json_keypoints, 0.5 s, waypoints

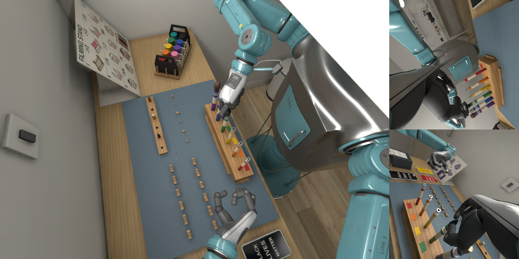R 410 -1 197, -3 13 -99, 75 66 6, 9, tips 18 31 104, 18 64 106, 6 45 62. L 454 242 204, 7 -95 -31, 100 7 0, 12, tips 17 -28 107, 18 -66 107, 6 -43 74. Base. Camera 560 313 717, -5 -45 -89, -99 11 0
{"right": {"points": [413.6, -16.4, 315.5, 399.0, -10.1, 195.7, 420.5, 9.0, 197.6], "thumb": [18.5, 30.7, 103.7], "index": [18.2, 63.7, 105.7], "middle": [6.3, 45.2, 62.5]}, "left": {"points": [445.7, 356.0, 240.6, 469.4, 243.2, 203.7, 437.9, 241.0, 203.6], "thumb": [17.2, -27.8, 106.7], "index": [17.9, -65.9, 107.2], "middle": [6.3, -43.1, 74.4]}, "base": [0.0, 0.0, 0.000]}

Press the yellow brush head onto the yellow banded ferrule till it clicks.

{"right": {"points": [437.9, -24.8, 346.0, 422.3, -20.4, 226.0, 445.7, 0.5, 227.9], "thumb": [17.5, 28.0, 105.7], "index": [17.6, 66.2, 107.7], "middle": [6.3, 43.1, 73.8]}, "left": {"points": [445.6, 356.0, 240.0, 469.2, 243.2, 203.1, 438.0, 241.0, 203.1], "thumb": [17.3, -27.8, 105.8], "index": [17.8, -65.9, 107.2], "middle": [6.3, -43.1, 74.6]}, "base": [-0.1, 0.1, 0.000]}
